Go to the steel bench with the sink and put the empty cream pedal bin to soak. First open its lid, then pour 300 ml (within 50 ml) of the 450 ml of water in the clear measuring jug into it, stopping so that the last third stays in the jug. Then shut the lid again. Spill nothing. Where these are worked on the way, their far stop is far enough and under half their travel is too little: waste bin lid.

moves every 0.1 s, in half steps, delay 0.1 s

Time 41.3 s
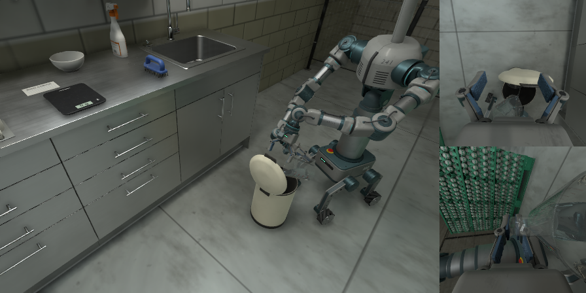C540 R636728506578531445463593500009e638673591 L578689463473593474430500571096e671638457

R510496502501500507500
R521496502502500516500
R532494501500500526500
R537494501499500532500
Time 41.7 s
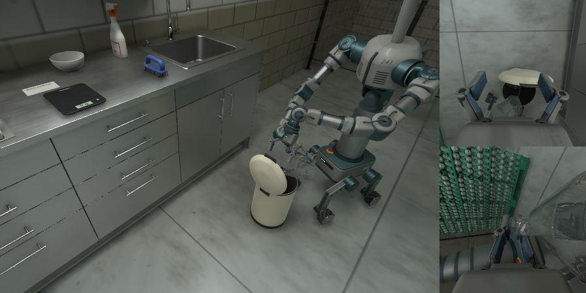C540 R639728506574538445455589501009e639674596 L578689463473593474430500571096e671638457

R539498502501500533500
R539502502501500533500
R539506500501498533500
R538508499499498532500
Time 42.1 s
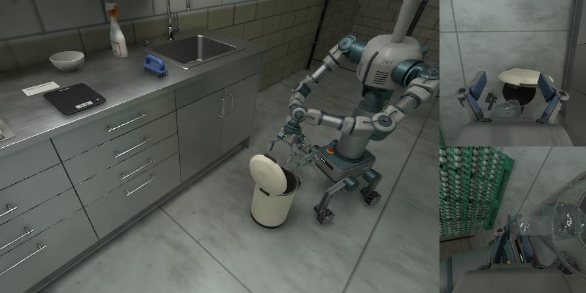C540 R649730506560559445431572502009e639676610 L578689463473593474430500571096e671638457

R532512501498498534500
R530516502500498535500
R526518500501498533500
R522518501501500533500
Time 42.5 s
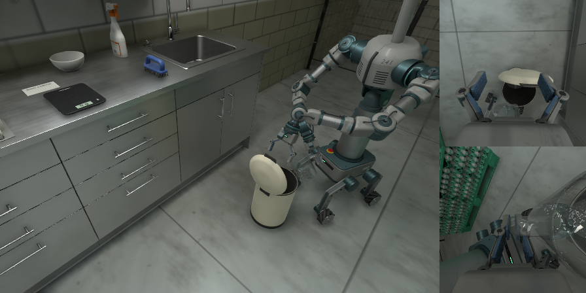C540 R655733506545571445416554501009e640676613 L578689463473593474430500571096e670638457

R517514501501500527500
R513508501501498518500
R508502501500498511500
hold
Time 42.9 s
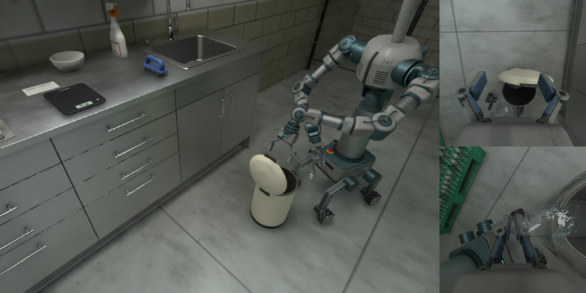C540 R658737506532578446408539500009e641677614 L578689463473593474430500571096e670638457

hold
hold
hold
R500496500
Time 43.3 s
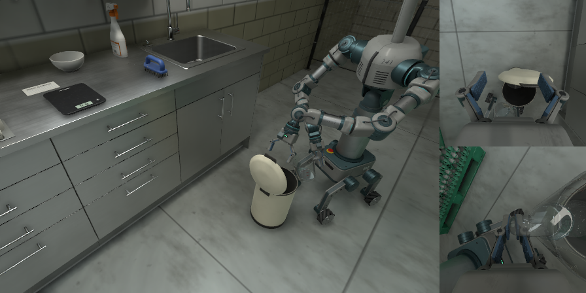C540 R658737506532578446408538500009e642678614 L578689463473593474430500571096e670638457

hold
R500496500498502504500
hold
hold
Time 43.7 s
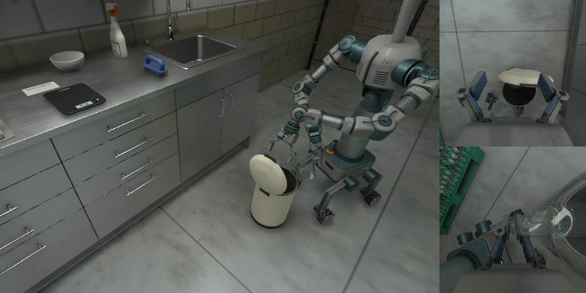C540 R658737506531578445407537501009e642678614 L578689463473593474430500571096e670638457

hold
R501496503
hold
hold
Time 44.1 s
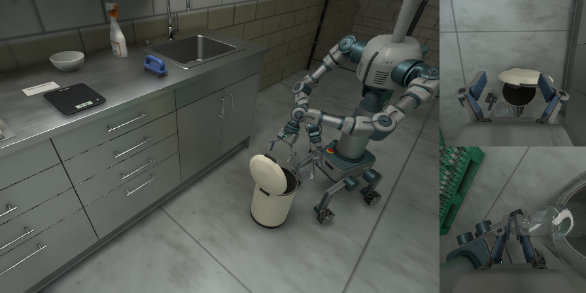C540 R658737506531578445407537501009e642678614 L578689463473593474430500571096e670638457

hold
hold
hold
hold
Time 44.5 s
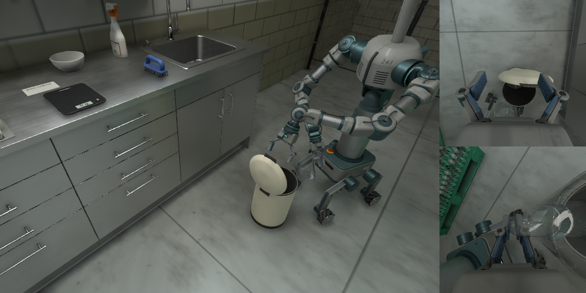C540 R658737506531578445407537501009e642678614 L578689463473593474430500571096e670638457

hold
R492482503501500503500
R482464507500500504500
R469444511499500506500
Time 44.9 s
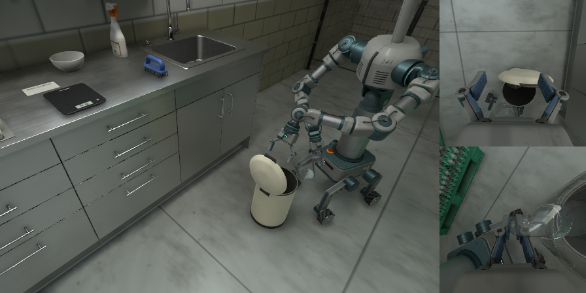C540 R656733507530578445407536501009e640677615 L578689463473593474430500571096e670638457

R461430514499500506500
R454416515501500507500
R451410513500500509500
R448406514499500508500
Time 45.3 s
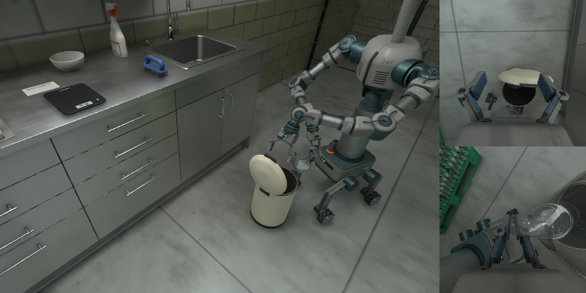C540 R647719510526580446405532502009e635672619 L578689463473593474430500571096e670638457

R447408516499500508500
R447408516500500509500
R449406517500500509500
R447404516499500508500
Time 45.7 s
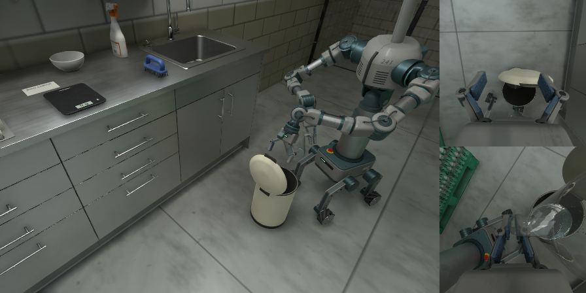C540 R636700513521581445404527503009e627663622 L578689463473593474430500571096e670638457

R447408516499500508500
R447408516500500509500
R447408516500500509500
R450404515500500509500
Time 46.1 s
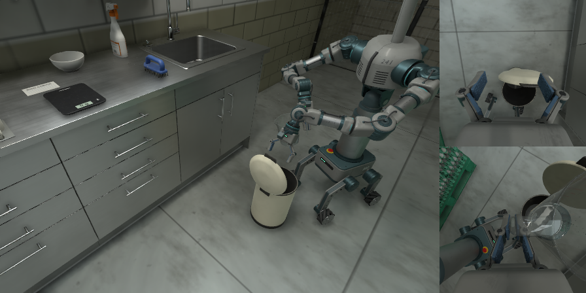C540 R624680517517582445402522503009e620653624 L578689463473593474430500571096e671638457

R450406515500502509500
R447406516500502511500
R449408517500500511500
R449408517499500508500
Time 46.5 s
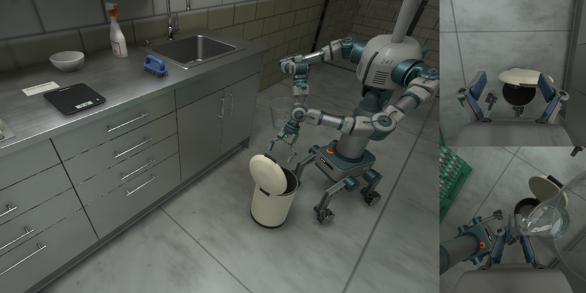C540 R612661520511583446401516504009e614642625 L578689463473593474430500571096e671638457

R449408517499500508500
R449408517500502509500
R449404517500502511500
R452406516500502511500
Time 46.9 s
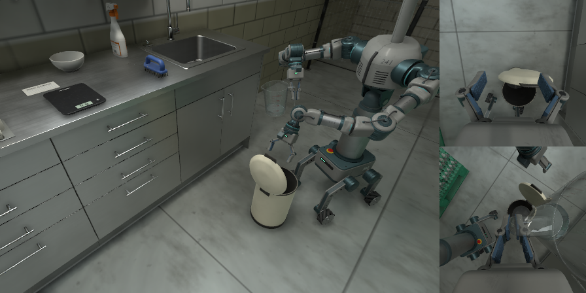C540 R600641524507584445401511505009e610631624 L578689463473593474430500571096e671638457

R452408516500500511500
R450408515500500509500
R449408517500502509500 L504494502
R451408518500502511500 L506494516
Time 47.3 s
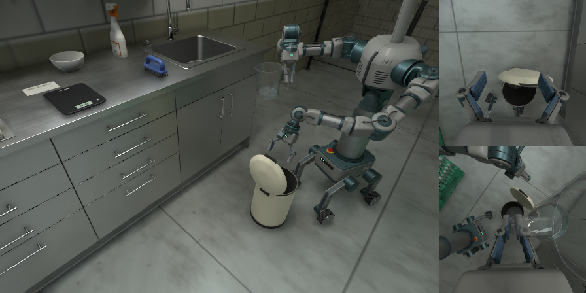C540 R588622527502584446400506505009e607620622 L578689463473593474430500571096e671638457

R451406518500502511500 L511492535
R453408517500502511500 L516492559
R452410516500502511500 L519490578
R454414515500502511500 L522490586498500499500
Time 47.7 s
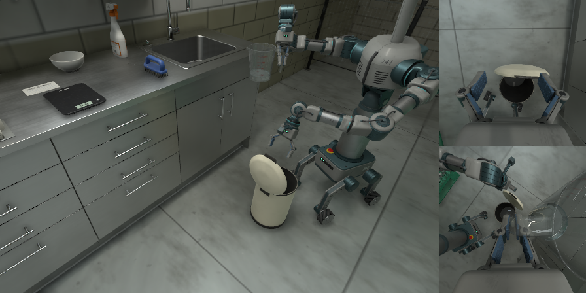C540 R576602531497584445400500506009e605607618 L579688473473593474430500571096e670639458

R463426515500502509500 L520490579
R474444510501500507500 L516492564500502500500
R482462505501500507500 L511494540
R493480501 L507496518
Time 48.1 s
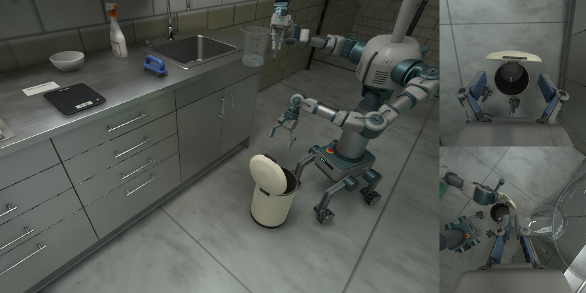C540 R568588533493584446400496506009e606595614 L582687489472592473431500572096e668641463

hold
hold
hold
hold
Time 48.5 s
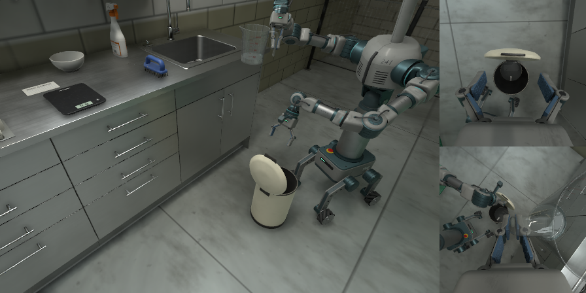C540 R567587534492584446400495506009e606594613 L583687490473592473431500572096e667641464

hold
R506494496 L502496496
hold
hold
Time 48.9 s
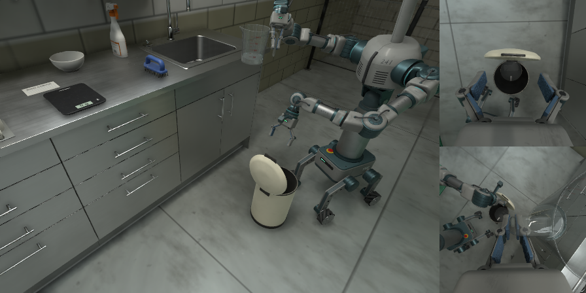C540 R568587533492584446400495506009e606594613 L583687490473592473431500572096e667641464

hold
L498512495
L492528488
L488548482
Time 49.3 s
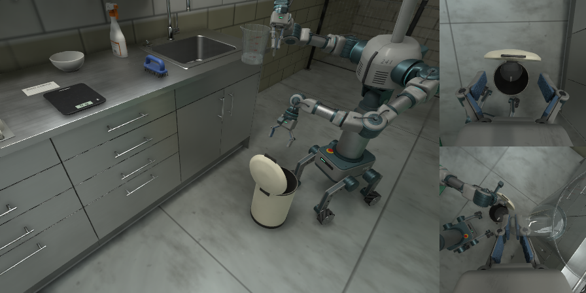C540 R568587533492584446400495506009e606593613 L582689489473593473430500572096e667641464

L484562478502502501500
L483562479
L484554482
L490542487
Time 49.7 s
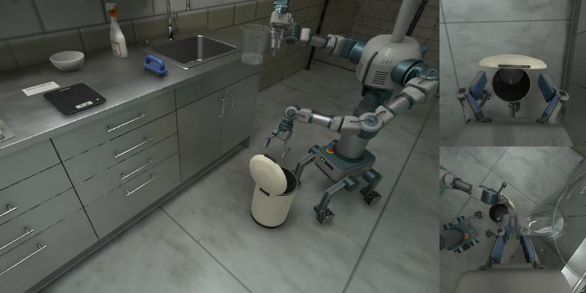C540 R568587533492584446400495507009e606593613 L577704484473593474431500572096e667645469

L495528491
L498512495
L501502498
hold
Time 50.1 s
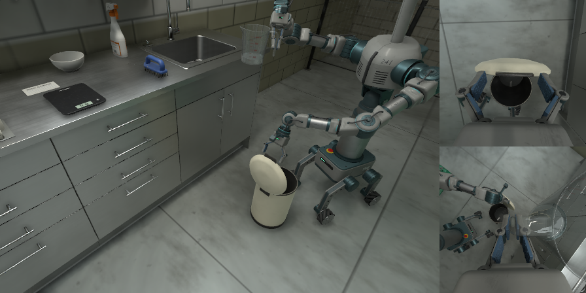C540 R568587533492584446400495506009e606593613 L576709483473593474431500573096e667647471

L503496499499500502470
hold
L504496500500500500500
hold
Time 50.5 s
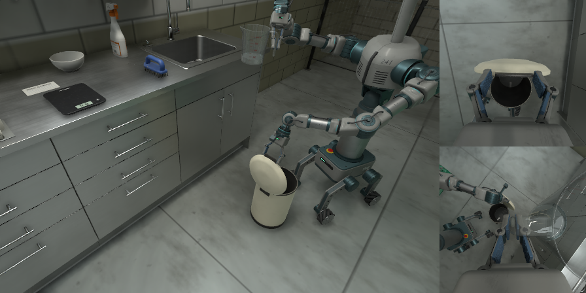C540 R568587533492584446400495507009e606593613 L576708483472592474431499573073e667647471

hold
hold
hold
L504500495500500500490
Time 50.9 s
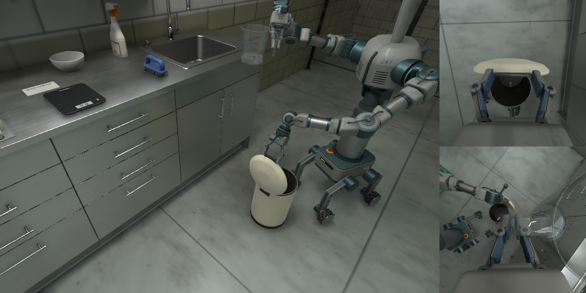C540 R568587533492584446400495507009e606593613 L576708483472592474431499573073e667647471

hold
L506500496
hold
hold
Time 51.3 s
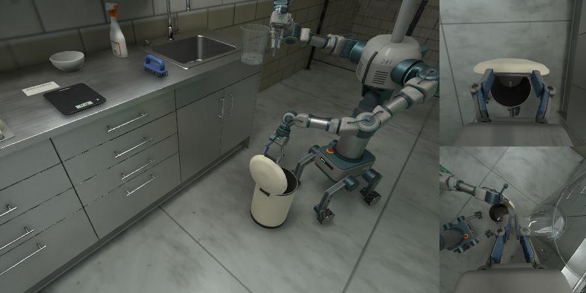C540 R568587533492584446400495506009e606593613 L576708483472592474431499573073e667647471

hold
hold
hold
L517500505
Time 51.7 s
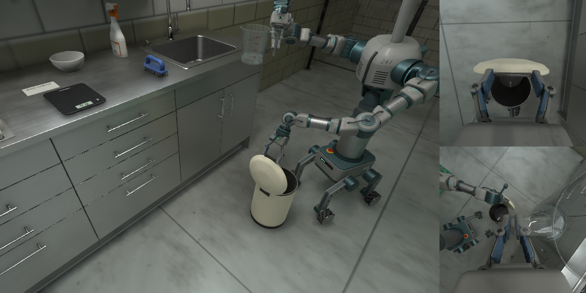C540 R568587533492584446400495507009e606593613 L576708483472592474431499573072e667647471

L531500518498500499500
L550502535497500501500
L563504547497500503500
L572512555495500502500e519524491
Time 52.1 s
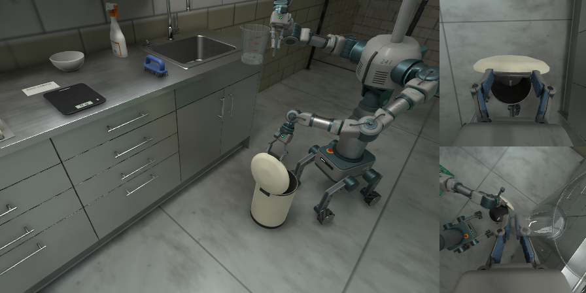C540 R568587533492584446400495506009e606593613 L584709491470591471431500572073e671651467

L578520562495502502500
L580528563495502502500
L575534559494502504500
L573544558494502504500
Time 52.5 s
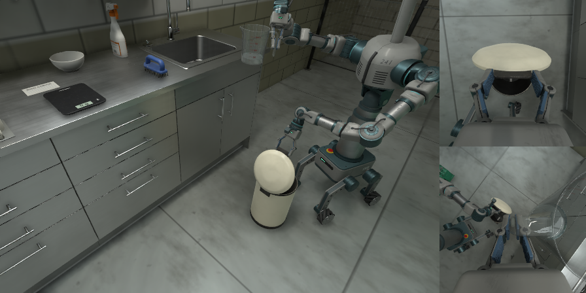C540 R568587533492584446400495506009e606593613 L598714504466589468431500572072e675656467

L574552556496502505500
L569560552496500505500
L563566547494500504500
L559574545494500504500
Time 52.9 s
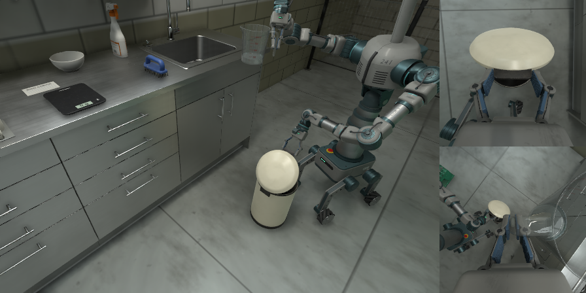C540 R568587533492584446400495506009e606593613 L611726517462585465432500573072e680665472

L553578538494498504500
L547584531495498507500
L543588525495496507500
L533586519496496505500
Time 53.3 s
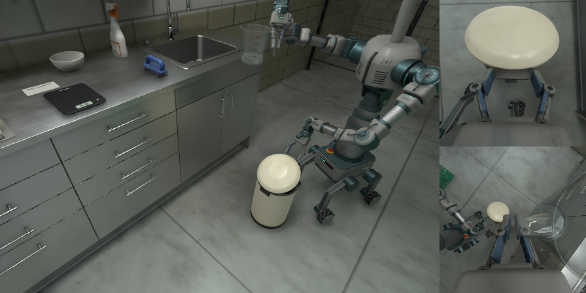C540 R568587533492584446400495506009e606593612 L621744526458582461432500574072e685673482

L528582512496496505500
L519568506496496505500
L514554502497496503500
L512542498
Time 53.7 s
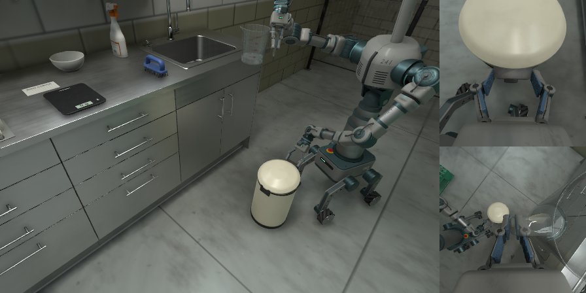C540 R568587533492584446400495506009e606593612 L626760530455579458432500574071e689679493

L508532497499498502500
L506522496
L506514496
L505510493
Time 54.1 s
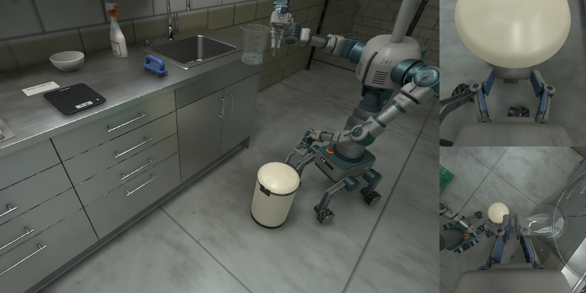C540 R568587533492584446400495506009e606593612 L627768531454578457432500574071e691681500

L505508493499498502500
L504506495
L504506495
L504506495500496500500
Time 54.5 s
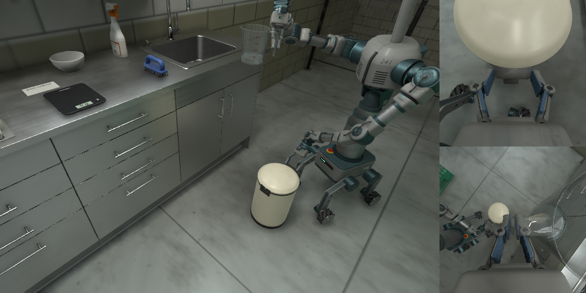C540 R568587533492584446400495506009e606593612 L627770531453577457432500574071e692681502

L504506495
hold
L502500494
hold
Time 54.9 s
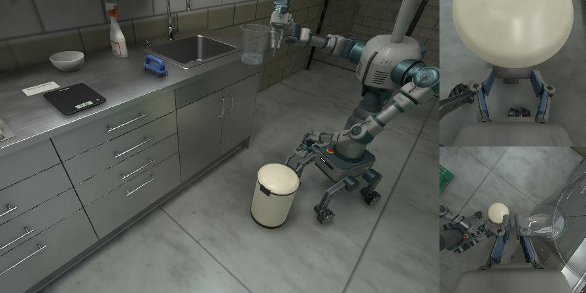C540 R568587533492584446400495506009e606593612 L627771531454577457432500573071e692681504

hold
L503496499500500500500
hold
hold
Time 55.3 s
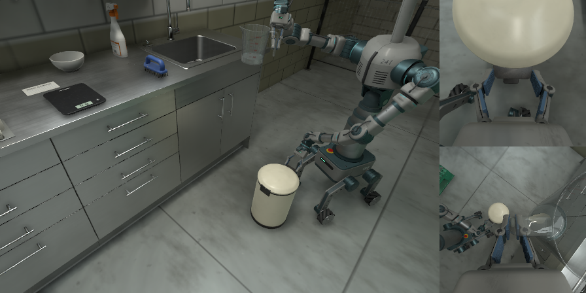C540 R568587533492584446400495506009e606593612 L627771531454577457432500573071e692681504

hold
L503496499500500500525
hold
hold
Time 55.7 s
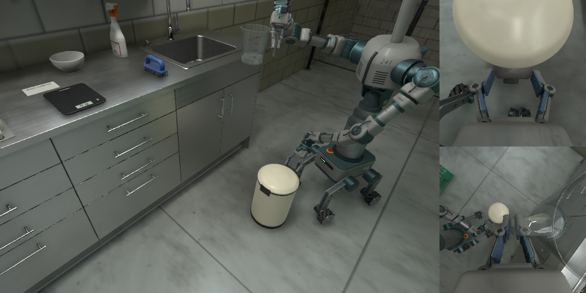C540 R568587533492584446400495506009e606593612 L627771531454577457432500573076e692681504

L500496500
hold
L506488502499498502500
L514478504499496502500
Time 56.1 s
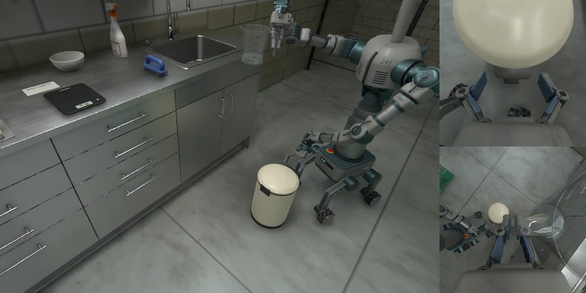C540 R568587533492584446400495506009e606593612 L627771531454577457432500573096e692681504

L520462509
L520448513497498501500
L516434513
L509420508
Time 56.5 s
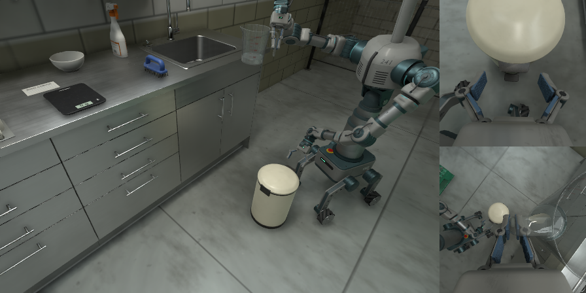C540 R568587533492584446400495506009e606594612 L631762534454577455431500572096e693682500

L504422502499500502500
L501432498
L501450498
L498466499
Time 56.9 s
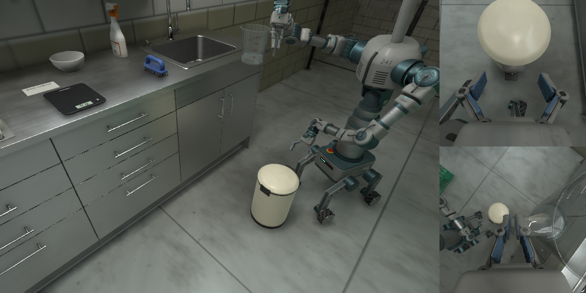C540 R568587533492584446400495506009e606594612 L632747535453577456431500572096e691680492

L499480497
L501490498
hold
hold
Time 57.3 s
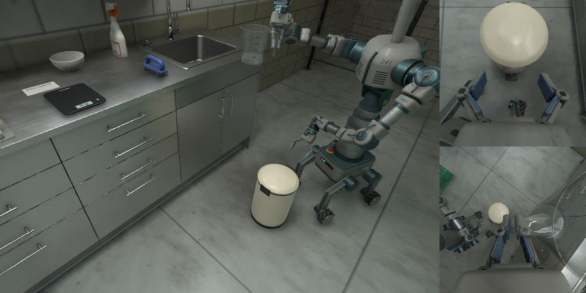C540 R568587533492584446400495506009e606594612 L632744535453576455431500572096e691679490

hold
hold
L502498501
hold
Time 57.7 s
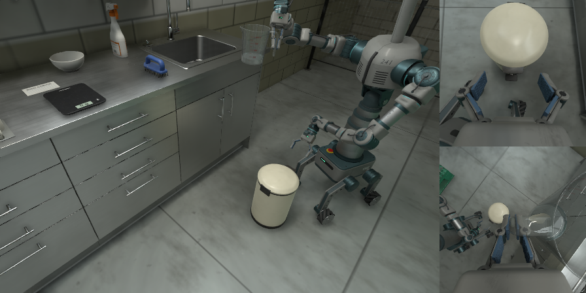C540 R568587533492584446400495506009e606594612 L632744535453576455431500572096e690679491

hold
hold
B500504502
B500511505
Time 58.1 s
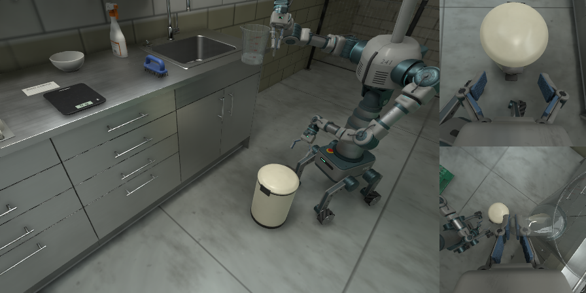C540 R568587533492584446400495506009e606594612 L632744535454576455431500572096e690679491

B500521509
L502496494 B499531514
B499540518
B498547521
